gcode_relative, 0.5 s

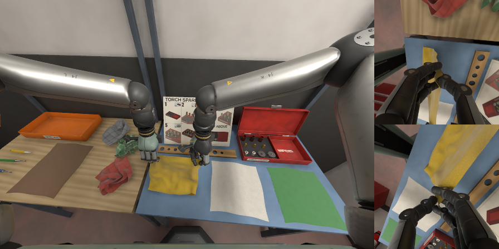R 408 -55 170, -16 1 -99, 86 50 -14, 0, tips 0 -8 145, 23 -1 145, 0 9 150, -23 -4 145. L 424 154 171, -16 2 -99, 98 -7 -16, 0, tips 0 5 145, 23 2 144, 0 -9 149, -23 2 144. Base. Head 0 45. Camera 137 1 671, 70 0 -71, 0 -100 0

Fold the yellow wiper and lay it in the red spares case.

T1 G91 G1 X33.7 Y-3.0 Z-31.0 A-0.1 B-1.4 C0.0 S0.0
T2 G91 G1 X33.6 Y-2.6 Z-31.8 A0.0 B-1.1 C-0.1 S0.0
